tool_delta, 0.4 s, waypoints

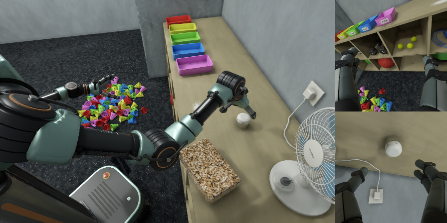R 288 593 517, 45 85 27, -50 0 86, 95, tips 0 -56 146, 12 56 147, -12 56 147. L -375 701 837, 87 29 40, 27 41 -87, 126, tips 0 75 145, 12 -74 147, -12 -74 147. Camera 759, -5 75 66, 100 7 0

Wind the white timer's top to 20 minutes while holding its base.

R520500532500500500501t500500500i500500500m500500500 L467515511
